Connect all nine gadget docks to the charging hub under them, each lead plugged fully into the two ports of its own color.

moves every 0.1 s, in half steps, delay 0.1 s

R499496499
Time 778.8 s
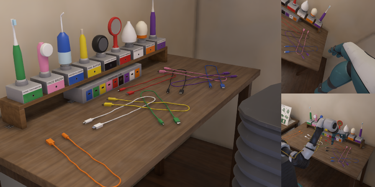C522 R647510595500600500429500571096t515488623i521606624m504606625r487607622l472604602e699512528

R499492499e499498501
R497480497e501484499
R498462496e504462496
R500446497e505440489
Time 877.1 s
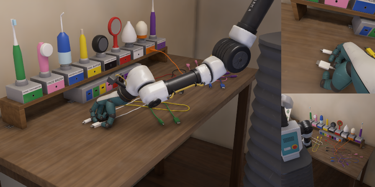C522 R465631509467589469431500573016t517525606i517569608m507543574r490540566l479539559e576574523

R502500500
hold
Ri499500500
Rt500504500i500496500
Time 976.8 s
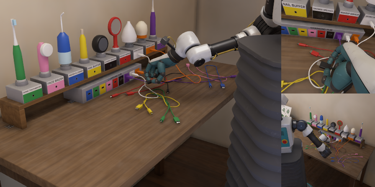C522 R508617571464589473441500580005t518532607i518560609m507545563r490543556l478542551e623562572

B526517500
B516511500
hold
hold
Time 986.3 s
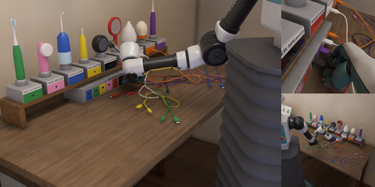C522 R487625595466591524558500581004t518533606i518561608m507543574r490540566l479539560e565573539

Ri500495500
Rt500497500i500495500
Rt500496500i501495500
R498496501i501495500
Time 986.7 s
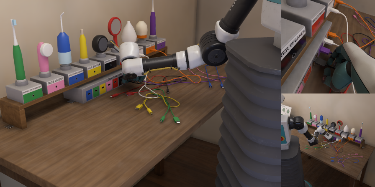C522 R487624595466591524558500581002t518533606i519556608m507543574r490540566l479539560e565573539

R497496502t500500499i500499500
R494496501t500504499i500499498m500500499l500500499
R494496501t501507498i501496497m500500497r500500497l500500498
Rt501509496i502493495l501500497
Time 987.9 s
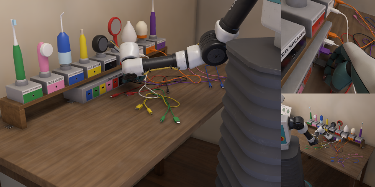C522 R487625596466591524558500581000t518537605i519552607m507544566r490540558l479540553e565572540

R490494506
R488494507m500501498r500501499l500501499
R487494505
hold
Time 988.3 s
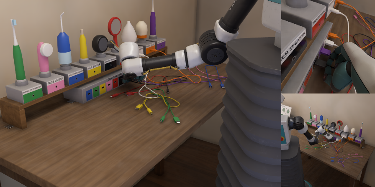C522 R487625596466591524558500581000t517537605i520552607m507544563r490541557l478541552e564572540

Rm500501499r500502499l500501499
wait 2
R492494502t502510495i502490494m500500501r500500501l500500501
R496494500500500500500t501505498i500497498m500499505l501498504
R497496499t501498501i499506501m500497508r500499505l501498506
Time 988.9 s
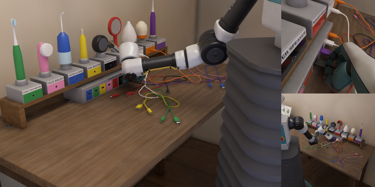C522 R486625596466591524558500581000t517537605i519552606m507545563r490543556l478542551e564572540

R500496500t501496501i499509501m499499509r500498506l501498507
R503494498t501496502i499509501
R507488496t500496502i499507501m500501504l500499503
R516476491r500500502
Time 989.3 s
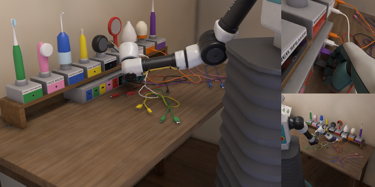C522 R486625596466591524558500581002t518534606i519559607m506543572r490541562l479539558e564572540

R523460484m500500502r500500502l500500501
R531444473500494500500t500501499i500499500
R534436467501484502500t500495499i500504500r500500502
R521452465501468502500
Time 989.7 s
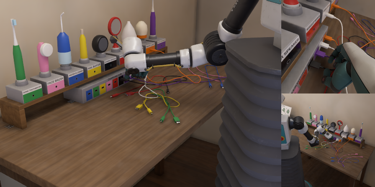C522 R491616592466591523556500583006t518532607i518563608m506544574r490541564l478539559e574574543

R502474471502454503500r500499501
R487492477502446503500r500499501
R482498480500444504500
R480502481500444504500
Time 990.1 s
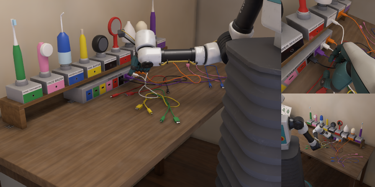C522 R491612587458590512527500596013t518527606i518567608m506544575r490540566l478539560e586574548

R482502480501444506500
R482500480501444506500
R479500480499444505500
R477500481498446504500
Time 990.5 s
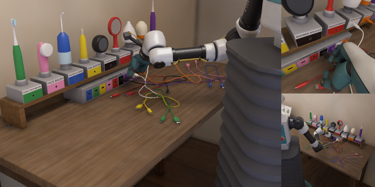C522 R487613582454588495488499599013t518527606i518567608m506544575r490540566l478539560e594570555

R478502482498446504500
R478502482499444505500
R478504482499446505500
R478512482498448504500
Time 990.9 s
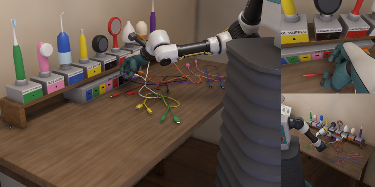C522 R483614578456587478455500589013t518527606i518567608m506544575r490540566l478539560e596566561

R481522483497454502500
R487532489498470501500
R494536494
R501524497
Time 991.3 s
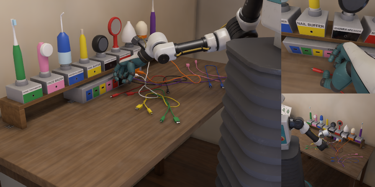C522 R479618575464586464430500571013t518527606i518567608m506544575r490540566l478539560e594564564

R502508499
R501498497
hold
hold
hold
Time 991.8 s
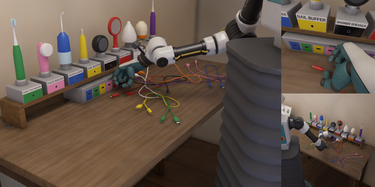C522 R479622575464586464429500571013t518527606i518567608m506544575r490540566l478539560e593566562

R489510488501498502500
R478522478
R477530476498498501500
R483530482498498501500
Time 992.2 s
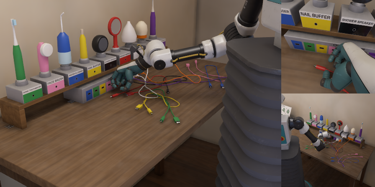C522 R476626572464586463429500570013t518527606i518567608m506544575r490540566l478539560e590570556

R492528491
R498522497
R499512498i499500500
hold
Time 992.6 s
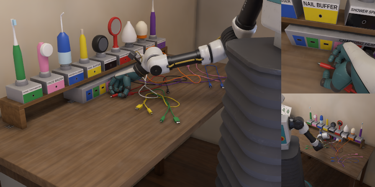C522 R475630571463585463428500570013t518527606i518567608m506544575r490540566l478539560e587571553

hold
R502500499
hold
Rt500505500i501495500
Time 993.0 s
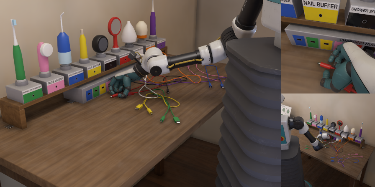C522 R475631571463585463428499570013t518527606i517566608m506544575r490540566l478539560e587571553

hold
hold
Ri500495500
Ri500495500
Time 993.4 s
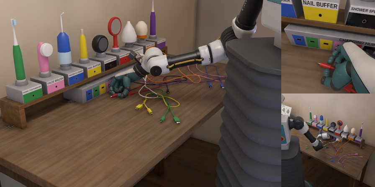C522 R475631571463585463428500570006t518532606i518561608m506544574r490540566l478539560e587571553

Rt499498500i500495500
Rt499496500i500495500
Ri501495500
Ri501495500
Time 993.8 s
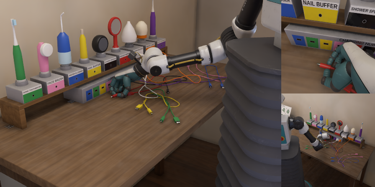C522 R475631571463585463428500570005t518530606i519556608m506544574r490540566l478539560e587571553

Ri501495500
Ri500495500
Rt500503500i500498499m500500499r500500499
Rt501507498i501495496m500500497r500500497l501500497
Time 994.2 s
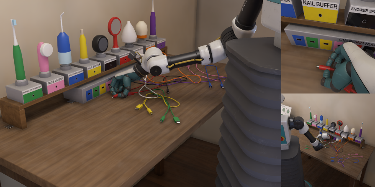C522 R475631571463585463428500570004t517529606i519552608m506544574r490540566l478539560e587571553

Rt501511496i502492494
Rm500500497r500500497
Rt500508496m500500497r500500497l501500498
Rm500500497r500500497l501500498
